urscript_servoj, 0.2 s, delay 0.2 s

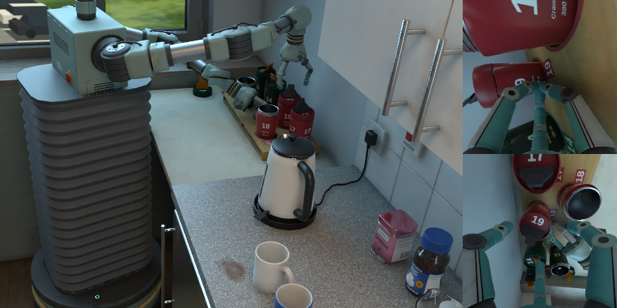R joints 104 32 -99 48 -114 112 22, 653 -326 1079, 7 7 -100, -73 68 0, 98, tips 0 -57 147, 50 28 147, -49 29 147. L joints 73 -6 -99 65 -163 29 -97, 622 -270 918, 55 -70 -46, -64 0 -77, 0, tips 0 6 147, 6 -5 148, -8 -4 147. Torso joints 381. Base. Camera -566 -1697 1827, 50 70 -51, 83 -55 6
servoj([1.8156, 0.5594, -1.7244, 0.8371, -1.9960, 1.9600, 0.3887]) # right
rq_move(78) # right
set_thumb([0.000, -0.057, 0.147]) # right
set_index([0.050, 0.028, 0.147]) # right
set_middle([-0.049, 0.029, 0.147]) # right
servoj([1.2798, -0.1088, -1.7219, 1.1369, -2.8471, 0.5118, -1.6871]) # left
rq_move(255) # left
set_thumb([0.000, 0.006, 0.147]) # left
set_index([0.006, -0.005, 0.148]) # left
set_middle([-0.008, -0.004, 0.147]) # left
set_torso([0.381])
set_base([0.000, 0.000, 0.0000])

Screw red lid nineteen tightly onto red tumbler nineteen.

servoj([1.7915, 0.5426, -1.7302, 0.7717, -1.9569, 1.9114, 0.0705]) # right
servoj([1.2796, -0.1085, -1.7214, 1.1380, -2.8483, 0.5125, -1.6868]) # left
set_thumb([0.000, 0.001, 0.144]) # left
set_index([0.001, -0.001, 0.145]) # left
set_middle([-0.003, -0.002, 0.144]) # left
set_base([0.000, 0.000, -0.0002])
